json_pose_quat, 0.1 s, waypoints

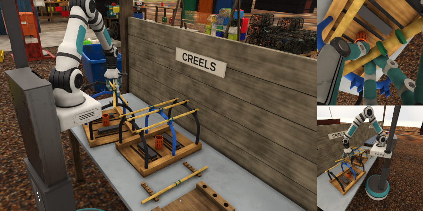R 468 265 332, -1 -5 -100, -84 54 -2, 9, tips 0 -14 146, 90 -29 145, 7 9 146, -7 9 146, -90 -29 145. Base. Camera -328 -1001 967, 62 64 -45, 73 -68 3
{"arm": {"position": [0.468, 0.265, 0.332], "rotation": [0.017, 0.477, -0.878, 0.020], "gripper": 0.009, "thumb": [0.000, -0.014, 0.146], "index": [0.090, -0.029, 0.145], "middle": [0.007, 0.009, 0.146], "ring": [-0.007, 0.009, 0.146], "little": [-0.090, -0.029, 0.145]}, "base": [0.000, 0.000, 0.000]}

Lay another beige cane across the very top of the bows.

{"arm": {"position": [0.470, 0.303, 0.333], "rotation": [0.015, 0.506, -0.863, 0.014], "gripper": 0.000, "thumb": [0.000, 0.005, 0.134], "index": [0.089, -0.029, 0.145], "middle": [-0.001, -0.006, 0.136], "ring": [0.000, -0.005, 0.138], "little": [-0.089, -0.029, 0.145]}}
